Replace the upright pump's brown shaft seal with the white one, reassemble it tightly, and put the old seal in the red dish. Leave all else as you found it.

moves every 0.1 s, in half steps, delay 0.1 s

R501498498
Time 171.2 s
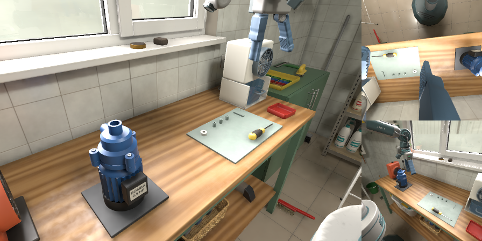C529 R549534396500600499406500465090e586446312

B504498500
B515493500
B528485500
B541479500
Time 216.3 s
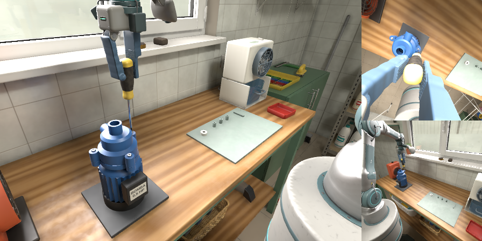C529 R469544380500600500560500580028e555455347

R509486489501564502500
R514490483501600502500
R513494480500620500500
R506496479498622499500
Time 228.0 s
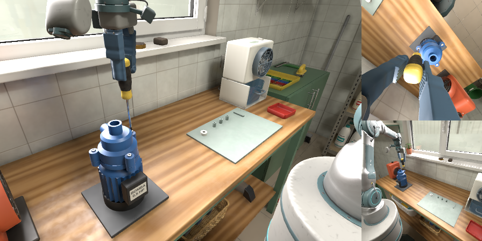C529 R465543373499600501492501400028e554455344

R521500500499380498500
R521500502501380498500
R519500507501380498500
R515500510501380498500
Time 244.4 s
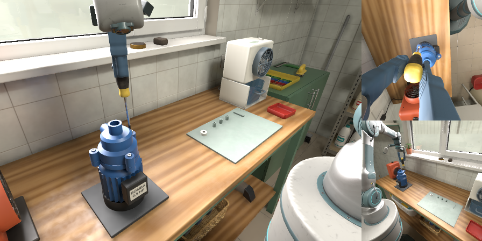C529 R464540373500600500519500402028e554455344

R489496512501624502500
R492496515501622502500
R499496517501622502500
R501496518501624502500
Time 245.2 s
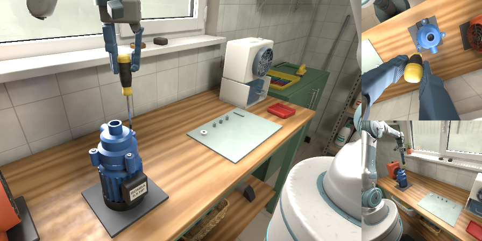C529 R462541380500600499401500514028e551457348

R516496506502612501500
R515498500501596502500
R510500497500558500500
R506498498
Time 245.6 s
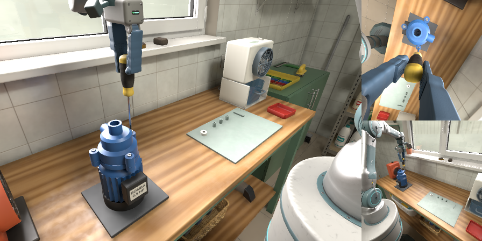C529 R465541381499600500429499571028e553456348

hold
R502496499500502500500
hold
R504498499
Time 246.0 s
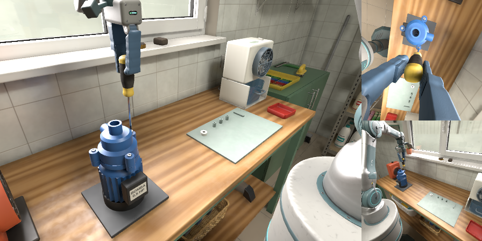C529 R465541381500600500432500573028e553457348

hold
R504502499
R504506499500498500500
R501506498500484500500
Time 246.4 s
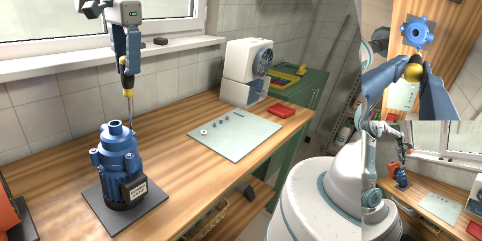C529 R465541381500600500432500573028e553457348

R497502497500464500500
R491500492500430500500
R486500489500402500500
R489500484501388502500
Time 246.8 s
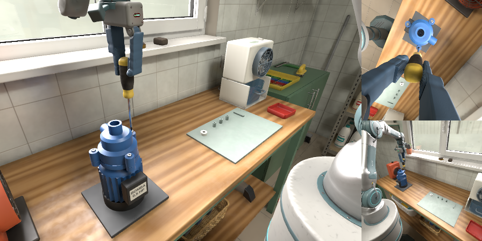C529 R463542380501600500411501545028e551457348

R493500483501386502500
R499500482499386502500
R501500481498386501500
R505500480498386501500
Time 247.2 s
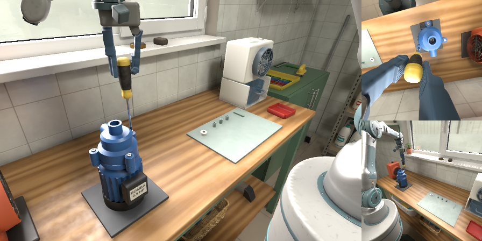C529 R462542376501600500410501456028e550458347

R507500481500384500500
R511500482498384501500
R514500485498386501500
R517500489498386501500
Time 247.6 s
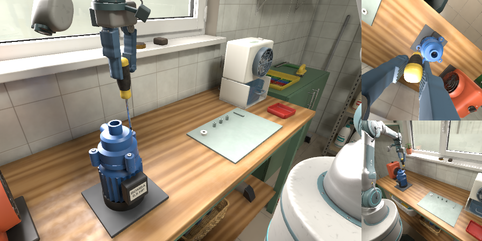C529 R463542374500600501463501407028e552457345

R520500490500386500500
R521500494499386498500
R520500498499386498500
R520500505499386498500
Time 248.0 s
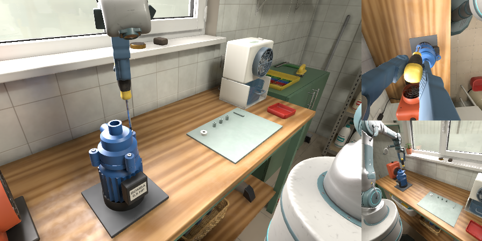C529 R466542372499600500543500409028e555455344

R521500506501390498500
R514500506501410498500
R507500504502434499500
R502500501502464499500
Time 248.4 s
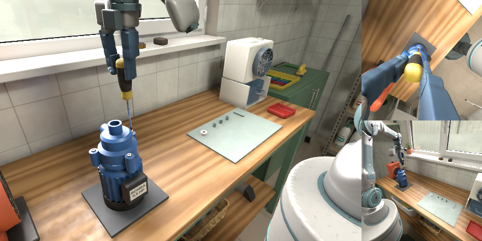C529 R469542374500600499591500459028e557454344

hold
R502500499
hold
R502498501501500502500
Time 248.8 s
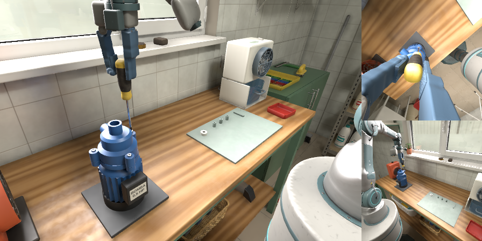C529 R469542374501600500595500469028e557454344

R502492501501496502500
R504486501501492502500
R504484499
R503488497501506502500
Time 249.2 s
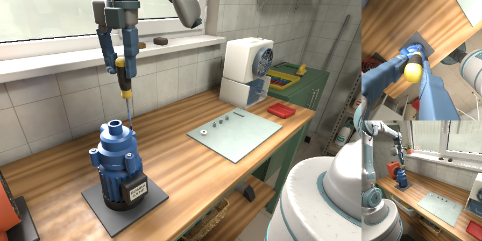C529 R469541374500600500596500473028e557454344

R500492494500548500500
R499494490500592500500
R500496487500614500500
R506494486499616502500
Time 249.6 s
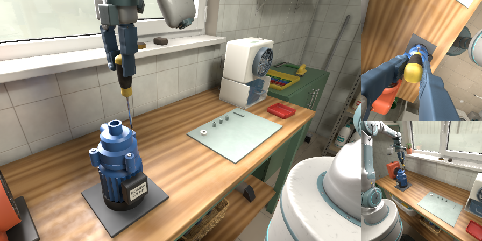C529 R469540373500600500575500434028e557454344

R511492486499616502500
R514492483499618502500
R515492481499618502500
R516492477499618502500
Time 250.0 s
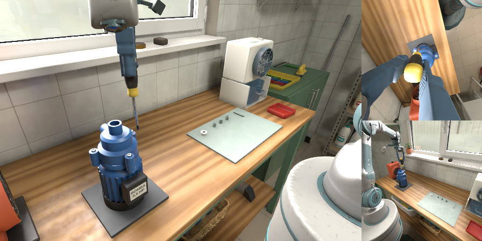C529 R470539370500600500500500400028e559453343

R515494475499618502500
R512496471498618501500
R507498469498618501500
R503502468500618500500
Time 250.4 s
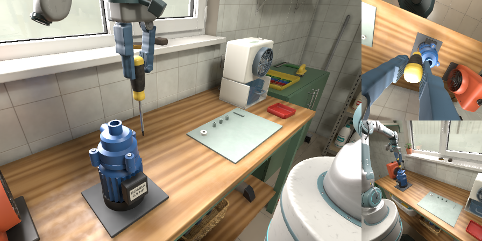C529 R472539365500600499424500434028e562451341

R497502470501618502500
R495502474501618502500
R494502479501618502500
R495504483501618502500
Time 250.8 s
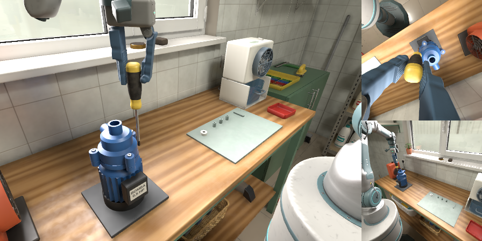C529 R471540359500600500403500525028e562451339

R498504486500620500500
R500502487500620500500
R505500490500618500500
R510500493500610500500
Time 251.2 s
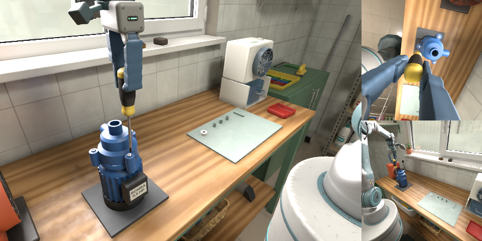C529 R470541357500600500447500585028e561451338

R509500495500570500500
R506500498500528500500
R503500497
hold
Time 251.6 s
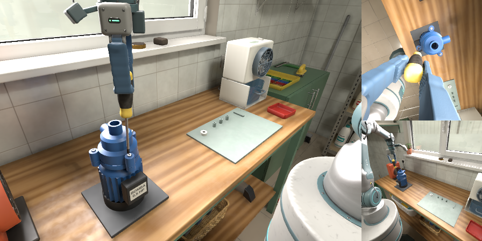C529 R471542356500600500487500599028e561451338

R504498499500500500500
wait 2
R504502499
R506508500
hold
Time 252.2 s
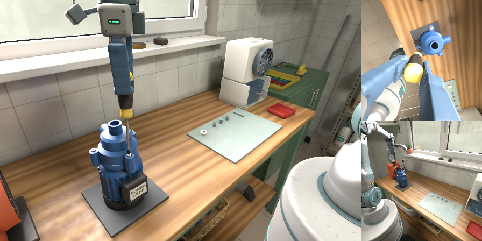C529 R471543356500600500487500599028e561451338

R504504499500502500500
hold
hold
R500502500500482500500
